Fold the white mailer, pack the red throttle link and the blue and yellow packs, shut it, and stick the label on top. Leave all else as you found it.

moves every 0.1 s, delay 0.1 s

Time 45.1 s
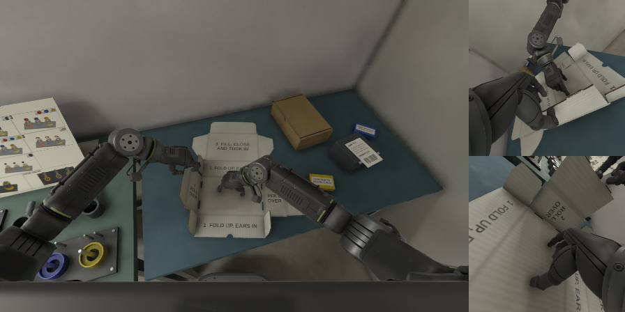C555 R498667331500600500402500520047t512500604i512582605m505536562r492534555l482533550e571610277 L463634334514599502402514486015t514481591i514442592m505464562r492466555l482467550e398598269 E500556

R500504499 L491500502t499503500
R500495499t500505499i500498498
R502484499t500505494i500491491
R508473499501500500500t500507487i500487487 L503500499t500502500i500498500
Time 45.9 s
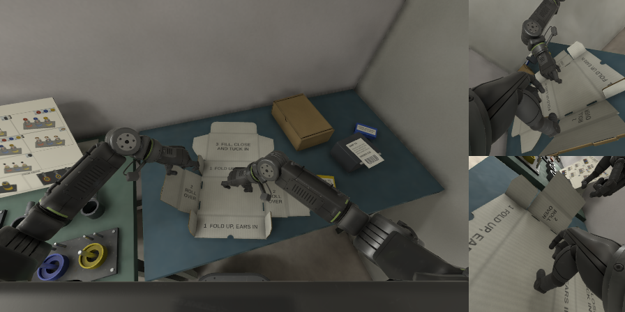C555 R506659329500600502402500520029t513510593i513569593m505536562r492534555l482533550e581607273 L465635333512599501402512486033t513492594i512428595m505464562r492466555l482467550e400598268 E500556

R565497498504500503500t500507496i501494497m500500499r500500499l500500499 L553527496500500505500
R564496499503500503500t499495498i499505500m500500501r500500501l500500501 L551531495499500505500t500501502
R563497500503500504500 L548535495499500505500t500501501
R563499501502500504500t500495499 L544537495500500505500t500500499i500503498
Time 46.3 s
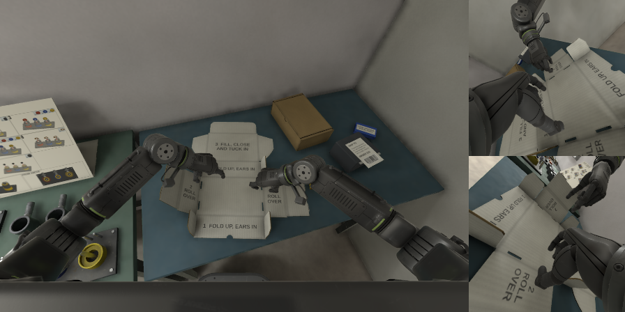C555 R528658328497600507402495520021t513516591i514563591m505536561r492534554l482533549e596601265 L483644331505600500401505486046t513501604i512419604m505464562r492466555l482467550e411604273 E500556

R563504502500500505500 L534535496500500504500t500497495i500504496
R561510504498500505500 L523531497500500503500t500494500i500506501m500500499
R552522504496500505500 L512522498t500500499i500499500m500499500
R540530504495500504500 L505514499501500501500t500504501i500496502
